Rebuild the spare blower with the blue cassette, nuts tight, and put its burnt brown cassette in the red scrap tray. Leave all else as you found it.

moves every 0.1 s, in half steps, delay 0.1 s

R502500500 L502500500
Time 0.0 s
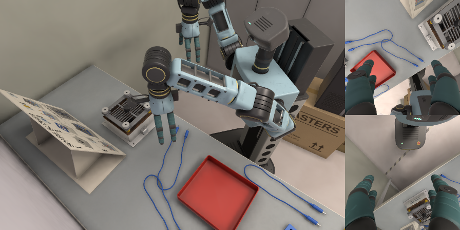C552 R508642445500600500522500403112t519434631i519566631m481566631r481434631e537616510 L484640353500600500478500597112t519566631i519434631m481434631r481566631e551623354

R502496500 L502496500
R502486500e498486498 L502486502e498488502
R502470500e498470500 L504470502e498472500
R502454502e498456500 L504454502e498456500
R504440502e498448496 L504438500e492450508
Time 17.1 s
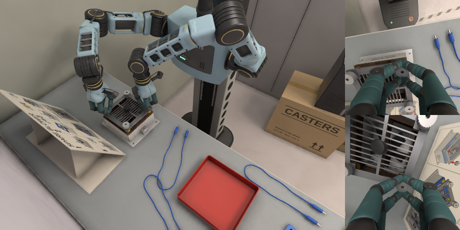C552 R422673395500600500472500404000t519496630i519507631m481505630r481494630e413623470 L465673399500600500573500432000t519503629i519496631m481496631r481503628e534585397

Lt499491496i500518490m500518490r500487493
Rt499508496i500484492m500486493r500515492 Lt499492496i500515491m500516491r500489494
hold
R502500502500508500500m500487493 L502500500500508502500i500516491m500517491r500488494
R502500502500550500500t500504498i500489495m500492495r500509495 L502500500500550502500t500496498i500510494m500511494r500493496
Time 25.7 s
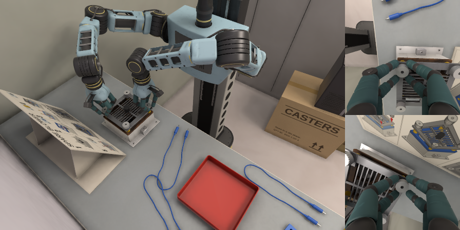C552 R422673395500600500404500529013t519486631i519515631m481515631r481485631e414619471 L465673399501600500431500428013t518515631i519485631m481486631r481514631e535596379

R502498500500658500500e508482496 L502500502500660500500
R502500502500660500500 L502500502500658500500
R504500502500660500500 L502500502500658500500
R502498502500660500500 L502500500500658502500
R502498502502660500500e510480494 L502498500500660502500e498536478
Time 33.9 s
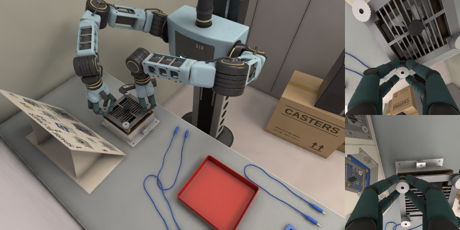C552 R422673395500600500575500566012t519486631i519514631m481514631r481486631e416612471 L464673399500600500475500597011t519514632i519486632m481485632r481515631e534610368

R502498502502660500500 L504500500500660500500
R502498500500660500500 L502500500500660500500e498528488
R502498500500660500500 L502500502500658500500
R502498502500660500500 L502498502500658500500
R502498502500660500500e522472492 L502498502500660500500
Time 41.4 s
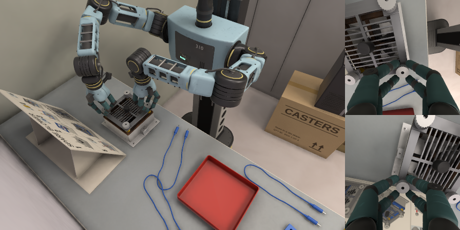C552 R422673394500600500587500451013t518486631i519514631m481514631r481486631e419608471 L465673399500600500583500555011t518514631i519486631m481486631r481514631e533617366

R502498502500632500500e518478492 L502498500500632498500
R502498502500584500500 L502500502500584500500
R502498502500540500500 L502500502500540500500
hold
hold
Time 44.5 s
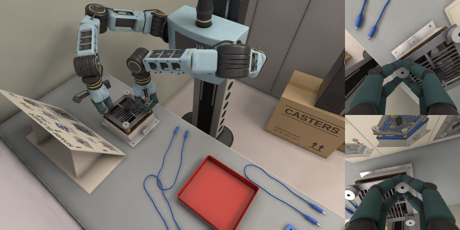C552 R422673395500600501427499568000t519494631i519506631m481506631r481494631e414618471 L465673399500600500406500466000t519506631i519494631m481494631r481506631e535600375

R502500502500346500500 L502498502500346500500e496462542
R502498502500346498500 L502498502500346500500
R502498502500344498500e498510498 L502498500500346500500
R502498502500344498500 L502498500500346500500
R502498500500344500500 L502498500500346500500
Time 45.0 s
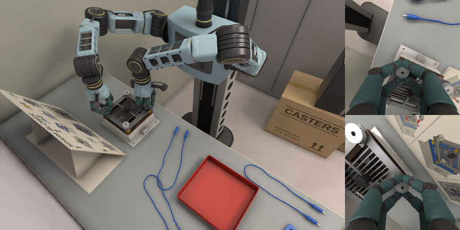C552 R422673395500600500406500467000t519494631i519506631m481506631r481494631e413621470 L465673399500600500487500401000t519505631i519493631m481494631r481507631e535592383

R502498500500346500500 L502498500500346500500
R502498500500354500500 L502498500500354500500
R502496502500394500500 L502496500500394502500
R502492502500440500500 L502492500500440502500
R502486500 L502484500
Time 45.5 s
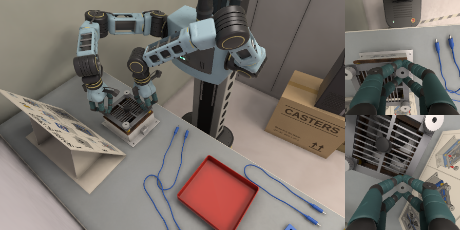C552 R422673395500600500479500402000t519494631i519506631m481506631r481494631e413624470 L465673399500600500578500437000t519505631i519493631m481494631r481507631e534586393

R502478500 L502478500
R502472500e506482498 L502472502t500496498i500505497m500506497r500495498
R504468502 L504468502
R504474502 L504474502
Li500506498
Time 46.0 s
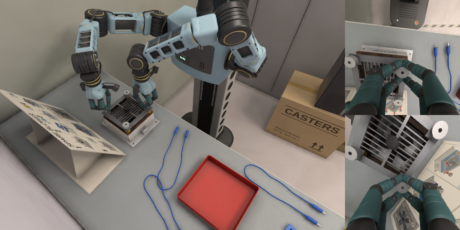C552 R421669395500600500490500401000t519494631i519506631m481506631r481494631e413622470 L464669399500600500584500446000t519505631i519493631m481494631r481507631e536584395

hold
hold
hold
hold
R500496510500530500500 L506498492500544500500
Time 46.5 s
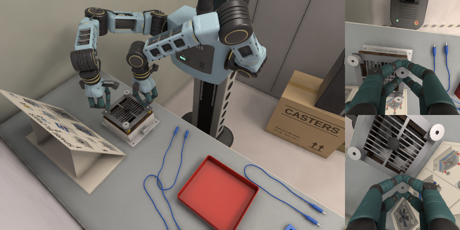C552 R422667395500600500490500401000t519494631i519506631m481506631r481494631e414621470 L465667399500600500584500445000t519505631i519493631m481494631r481507631e536584395

R494494520500560500500 L512496482500590500500
R488494536500582500500 L518496468500626500500t500495498
R485494548500590500500 L524496458500640500500i500507497m500507497r500494497e525528432
R483496560500592500500 L529498448500644500500t500494498m500508497r500493497
R481498566500594500500 L531498444498644500500i500508497
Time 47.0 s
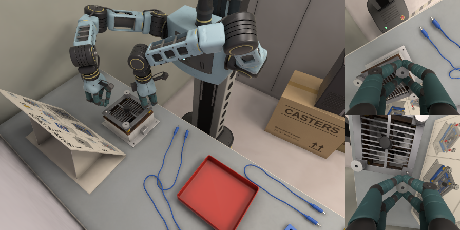C552 R419666400500600500448500415000t519494631i519506631m481506631r481494631e412620475 L467666394500600500531500405000t519505631i519493631m481494631r481507631e539587386

R479500570500594500500 L533504442498644500500
R479504570502594500500 L531510442498644500500m500508496
R479516564502594500500e491508562 L529524448498644500500
R483530558502594500500e493510558 L524538456498646500500
R487546548500596500500e495514546 L520552468498646500500i500508496
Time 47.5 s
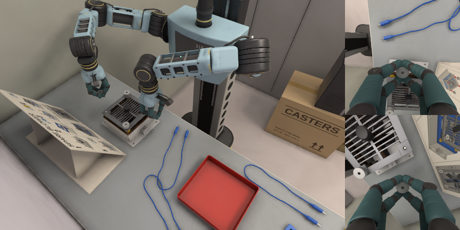C552 R415668414500600500406500465000t519494631i519506631m481506631r481494631e409621489 L473669382500600500435500424000t519505631i519493631m481495631r481507631e547596372

R488556538500594500500e494518538 L514560476498646500500e504552462
R492564528500594500500e496520526 L510566484500644500500e500552466
R494568522500594500500e496520518 L508568488500644500500e496552470
R498570516502594500500 L508568492500642500500
R500570512500590500500 L506568494498632500500
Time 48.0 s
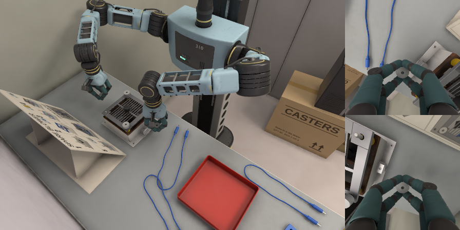C552 R412680421500600500405500531000t519494631i519506631m481506631r481494631e408625497 L475681378500600500401500515000t519505631i519493631m481495631r481507631e548606364

R500570506500566500500 L506566498498594502500
R502566504500538500500 L504562500500552502500
R502556504500516500500 L504552500
R502546504 L502542500500506500500t500495498i500507497m500507497r500494498
R502530502 L502528500t500496498i500506498m500506498r500495498
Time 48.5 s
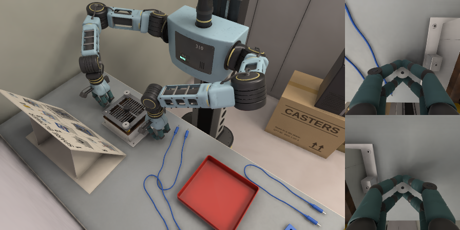C552 R412693422500600500422500562000t519494631i519506631m481506631r481494631e407629497 L476694377500600500422500562000t519505631i519493631m481495631r481507631e547615360

R502518502 L502516500
hold
hold
Rt500504498m500494497 Li500507497m500507497
Rm500493497 Lt499495498i500508497r500493497
Lt499494498i500508496m500508496
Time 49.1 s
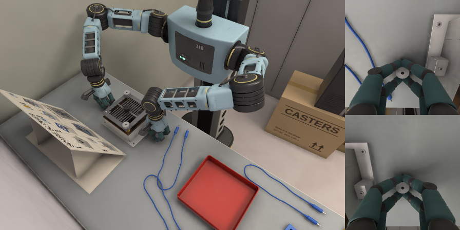C552 R412697422500600500422500563000t519494631i519506631m481506631r481494631e407630497 L476697377500600500422500562000t519505631i519493631m481495631r481507631e546617360

hold
R502500500t500502499i500494497m500495498r500506497 Lt500496498i500506497m500506497r500495497
R502498500t500495500i500503499m500503499r500497499 Lt500505499i500498499m500497499r500503499
R502494500t500487500i500512500m500512500r500487500 L502494502t500514500i500489500m500487500r500512500
R502488500t500485500i500515500m500515500r500484500 L502488502t500517500i500485500m500484500r500515500
R502478500i500516500m500515500 L502476500m500485500
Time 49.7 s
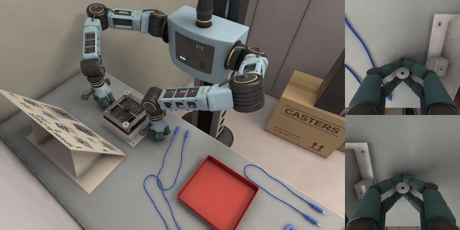C552 R412697422500600500422500563003t519490631i519509630m481509630r481491631e407630497 L476697377500600500422500562002t519509631i519491631m481492631r481510630e546617360

R502464502i500509500m500508500 L504464500i500492500m500491500
R504450502500516500500i500503500 L502448500500512500500t500502500m500496500r500503500
R504434502500542500500e504474500 L500432500500532500500m500499500e510476506
R506424500500576500500e506468498 L498422500500556500500e510476506
R508418500500608500500e508464496 L496418500500578500500e506480506
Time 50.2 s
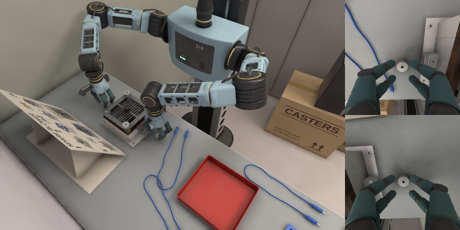C552 R412689422500600500427500568028t519478631i519522631m481522631r481478631e407628498 L475689377500600500426500567028t519522631i519478631m481478631r481522631e548614360

R512418498500630500500 L492418502500592500500e502486506
R518418498500642500500 L486416500500600500500
R526420498500646500500 L478420500500602500500
R536424498502648500500 L468424498500604500500
R550436495502648500500e512460484 L454438499500604500500
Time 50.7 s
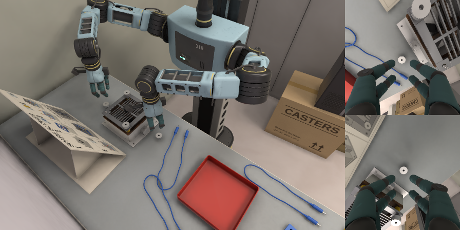C552 R414673421500600499505501600028t519478631i519522631m481522631r481478631e409621498 L473672377500600500478500598028t519522631i519478631m481478631r481522631e548611362

R562452493502648500500e514460480 L438456497500604500500
R574470491500648500500e516458478 L428476497500604500500
R580486491500648498500 L420488497500604500500
R582494491500648498500 L420496497500604502500
R580498491500648498500 L422500497498604502500
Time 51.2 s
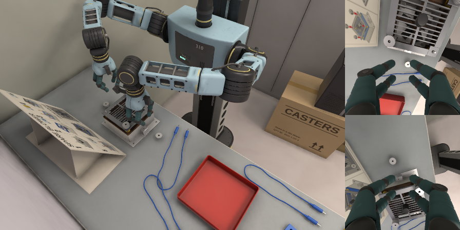C552 R426663420499600500589501546028t519478631i519522631m481522631r481478631e411613495 L460664376501600500549499587028t519522631i519478631m481478631r481522631e536613366

R572500491500646498500e518464478 L432502497498604502500
R560500493500646498500e520462480 L444502497498604502500
R544500496500622498500 L462500498498588502500
R526500498500580500500 L480500500500556502500
hold
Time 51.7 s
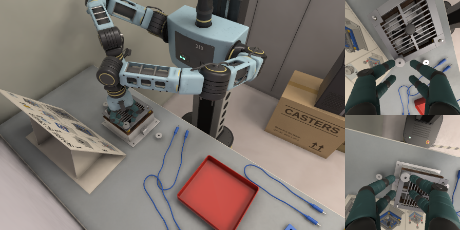C552 R439663418500600500586501449028t519478631i519522631m481522631r481478631e415606490 L447664375501600500594499533028t519522631i519478631m481478631r481522631e523617373

hold
hold
L502500500
R502502502t500504500i500496500m500496500r500505500 L502502500t500495500i500505500m500505500r500496500
R502514502498504498500 L502516500498502500500
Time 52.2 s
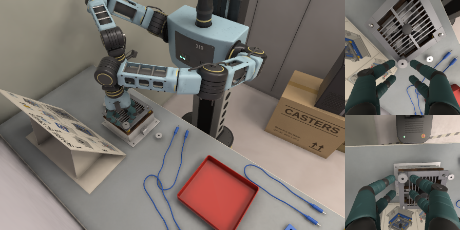C552 R441663418500600500577501436028t519478631i519522631m481522631r481478631e416605490 L445664375500600500598500522028t519522631i519478631m481478631r481522631e522618374

R502530502498510498500t500504500i500496500r500505500 L504530500t500495500m500505500
R502542500500514500500t500504500i500496500m500496500r500505500 L504544500500504500500t500495500i500505500m500505500r500496500
R502546500500516500500t500504500i500496500m500496500r500505500 L504546500500504500500t500495500i500505500m500505500r500496500
R504540500500516500500t500504500i500496500r500505500 L502540498500504502500t500495500i500505500m500505500
R504530500500516500500t500504500i500496500m500496500r500505500 L504528500500504502500t500495500i500505500m500505500r500496500
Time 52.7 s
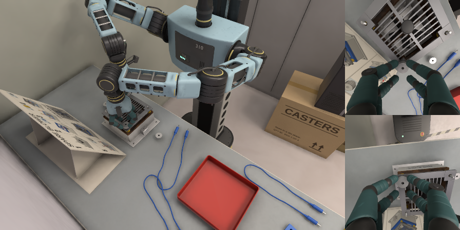C552 R441670418500600500572500430015t519485631i519516631m481516631r481485631e415607490 L445671375500600500598500520013t519514631i519485631m481485631r481516631e522621373

R504516502500512500500t500504500i500496500m500496500r500505500 L504516502t500495500i500505500m500505500r500496500
Rt500504500i500496500r500505500 L504506502500502500500t500495500i500505500m500505500r500496500
Rt500504500i500496500m500496500r500505500 Lt500495500i500505500m500505500r500496500
R502500500t500504500i500496500m500496500r500505500 L502500500t500495500i500505500m500505500r500496500
Rt500504500i500496500r500505499 Li500505500m500504500r500496501
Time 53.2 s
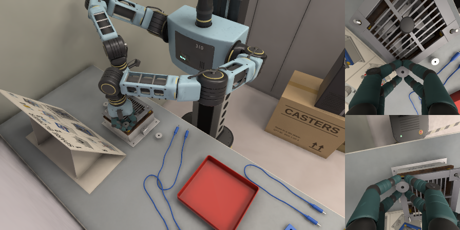C552 R441673418500600500567500426004t519491631i519511631m481511631r481491631e414608489 L446674375500600500598500518000t519507631i519491631m481492631r481511631e522622372

Rt500504500i500498500m500496500r500504499 Lm500503500r500496501
Rt500504500i500501500m500496500 Lr500496500
Rt500499500r500502500 Lt500496498i500504498m500503498
Rt500501500i500499500m500499500 Lt500493497i500509496m500508496r500493496
Rt500504498i500493498m500495498r500507497 Lt500490495i500513493m500512494r500489494
R502498500500474500500t500508496i500488495m500490495r500512494 L504500500500474500500t500486493i500520489m500519490r500482490
R502498500500426500500t500510494i500484492m500485492r500516491 L504498500500426500500t499484491i500523486m500522487r500480488e500488506
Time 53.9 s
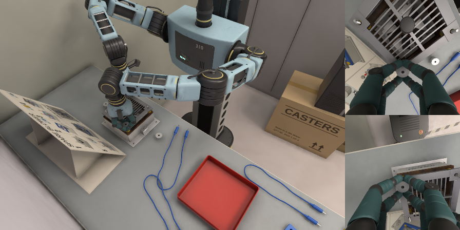C552 R441673418500600500567500426000t519494631i519509631m481508631r481494632e414608489 L445674375500600500598500518000t519506632i519494631m481495631r481507631e522622372

R504498500500382500500t500510495 L504498500500382500500t499488495i500517492m500516492r500486493
R504498502498354502500t500511495i500483491m500485492r500515491e492520498 L502498500500354502500
R504498500498344502500t499509496i500484491m500484491r500518490 L502498500500344502500t500487493i500519490m500518490r500484491
R504498500500342500500t499510494i500481489m500483490r500520488 L504498500500342502500t500485492i500521488m500520489r500482490
R502498502500342500500t499510494 L504498500500340500500t500484491i500523486m500522487r500480488
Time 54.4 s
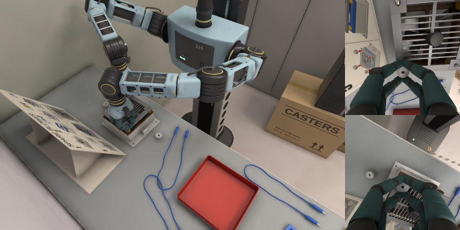C552 R441673418500600499600500491000t519498629i519505630m481503629r481496630e413611489 L445674375500600500560500580000t519505632i519495631m481495631r481506630e522620373

R502498502500340500500e492518496 L502498500500340500500
R502498502498340502500 L502498500500340500500
R504498500498340502500 L502498500500340502500
R502498502500340502500 L502498500500340502500
R502498500500340500500e494518494 L502498500500340500500e498480514
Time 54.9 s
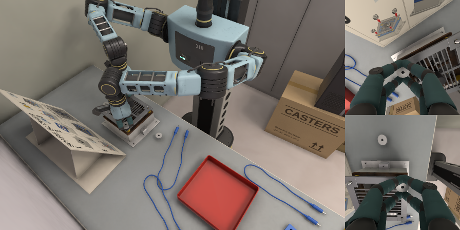C552 R441673418500600500552500586000t519498628i519505630m481503629r481496630e411615489 L446674375500600500454500589000t519505631i519495631m481496631r481506630e522617374

R502498500500340500500 L502498500500340500500i500523487
R502498500500342500500 L502498500500340500500
R502498502498342500500t500510495e496516498 L502498500498340500500
R502498502498342500500 L502498500500340500500
R502498502498340500500 L502498500500340500500
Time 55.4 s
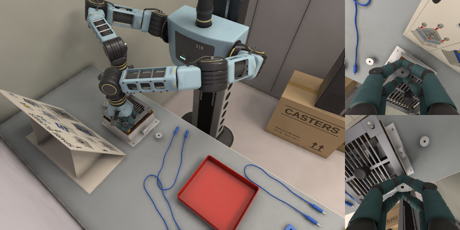C552 R441673418500600500445500584000t519498628i519505630m481503629r481496630e410619488 L446674375500600500400500497000t519505631i519495631m481495631r481506630e522613376

R502500500500340502500i500481489e496512496 L502498500500340500500
R502498500500340502500 L502498498500342500500
R502498500500340500500 L502498500500342500500
R502500500500340500500 L502498500500340500500
R502500500500340500500e496514498 L502498500500340500500e492480524
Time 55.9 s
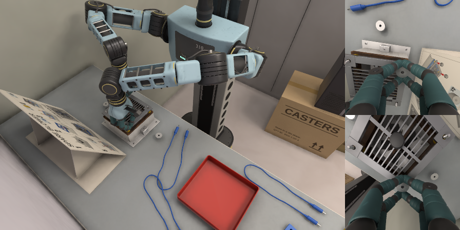C552 R441673418500600500401500487000t519498629i519506630m481503629r481495631e409622487 L446674375500600500459500409000t519505631i519494631m481495631r481506630e522610379

R502500500500340500500 L502498498500340500500t499484492
R502498500500340500500 L502498498500340500500e494490516
R502498500500340500500 L502498498500340500500t499485492
R502500500500340500500 L504498498500340502500t499484492
R502500500500368500500e498508498 L502498500500368502500
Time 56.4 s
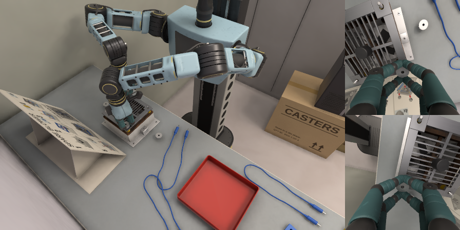C552 R441673418500600500469500405000t519499629i519506630m481503628r481495631e408625487 L445674375500600500565500424000t519505631i519495631m481495631r481506630e521606382

R502500500500416500500m500484491 L502498500500416500500
R504500500500460500500 L504498500500460500500
hold
Lt500488494i500517491m500516492r500486493
hold
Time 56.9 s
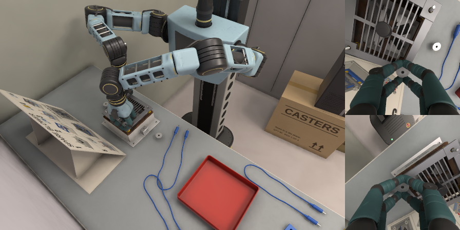C552 R441673418500600500527500404000t519499628i519506630m481502628r481495631e408626487 L445673375500600500596500473000t519505631i519495631m481496631r481506630e521604384

R502498500500508500500t499509495m500485491 L502498500500508500500i500516491m500515492
R502498500500550500500t499504498i500486493m500491495r500515492 L502500500500550500500t499493496i500511494m500510494r500491495
R502498502500598500500t499494501i500499498m500502500r500502497 L502500500500598500500t499502499i500500498m500499499r500500499
R502500500500636500500t499488502i500508501m500510502r500492500 L504500500500634500500t499509500i500493500m500492500r500507501
R502498500500652500500t499488502i500511502m500512503r500488501e504486500 L504498500500652500500t499512501i500490501m500488502r500510502
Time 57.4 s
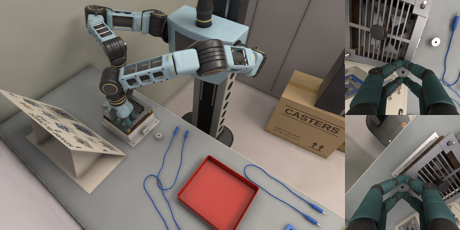C552 R441673418501600500506500400000t519497629i519504629m481503629r481497630e408626487 L445674375500600500588500453000t519503630i519495630m481498629r481505629e521605383

R504498500500658500500t500489502i500512502m500512502r500487502 L504498500500658500500t500511501i500490501m500488502r500510502
R502498502500658500500t500495501i500510502m500507502r500490502 L502500500500658500500i500495500m500492501
R504500502500658500500t500499501i500503501m500502501r500496501e504484502 L502498500500658500500t500501500i500499500m500497500r500502500
R502498502500660500500t500501500i500499500m500499500r500501500 L504498500500658500500t500498500m500501500r500499500
R504498500500660500500 L504498500500660500500
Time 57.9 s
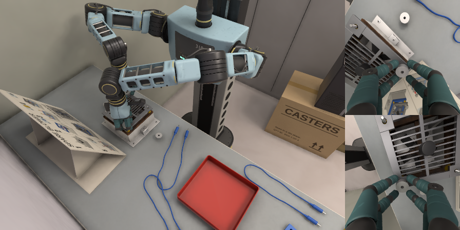C552 R441673418500600500414500448016t519484631i519516631m481516631r481484631e408623488 L445673375500600500499500400015t519516631i519485631m481484631r481515631e522610379

R502498500500660500500 L504500500500660500500r500499500
R504500500500660500500e504484500 L502500500500660500500
R502500500500660500500 L502500500500660500500
R504498500500658500500 L502500502500660502500
R504498502502658500500e506482500 L504500502500658502500e500514492
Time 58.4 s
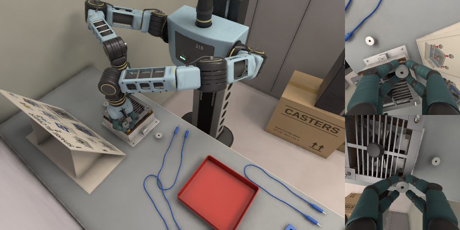C552 R441673418500600499417500555013t519486631i519514631m481515631r481486631e409620488 L445673375501600500409501457012t519514631i519486631m481486631r481514631e522614376

R504498502502658500500 L504500502500658502500
R502498500500660500500 L504498500500658500500
R502498500500660500500e506480502 L504498500498660500500
R502498500500660500500 L502498500500660500500
R502500500500660500500 L502498500500660500500
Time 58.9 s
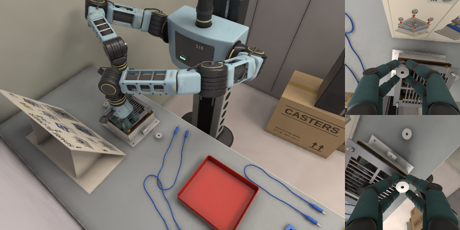C552 R441673418500600500513500599013t519486631i519514631m481515631r481486631e410617489 L446674375500600500422500563012t519514631i519486631m481486631r481514631e522617374

R502500500500660500500e508480500 L502500500500660500500
R502500502500660500500 L504500500500660500500
R504498502500658500500 L504500502500658500500
R504498502502658498500e510476500 L504500500500658500500
R504498500500658498500 L502498500500658500500
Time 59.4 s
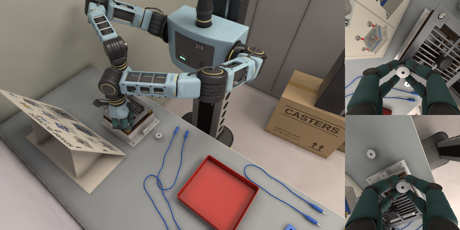C552 R441673418500600499595500531013t519486631i519514631m481515631r481486631e412613489 L445674375500600500523500597012t519514631i519486631m481486631r481514631e522620372

R502498500500660500500 L502500500500660500500
R502498500500652500500 L502500500500652500500
R502498500500610500500 L504500502500610500500
R502498500500562500500 L504498500500562500500
hold
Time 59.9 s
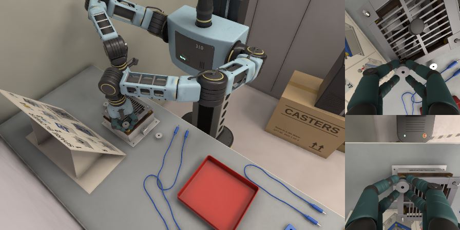C552 R441673418500600500574500433013t519486631i519514631m481515631r481486631e414608489 L445674375500600500596500528012t519514631i519486631m481486631r481514631e522623371

hold
hold
hold
R502500502500496500500t500505500i500495500m500495500r500505500 L502500502500496500500t500495500i500505500m500505500r500495500
R502500502500492500500 L502500502500492500500
R502500500500488500500t500505500i500495500m500495500r500505500 L502500502500488500500t500495500i500505500m500505500r500495500
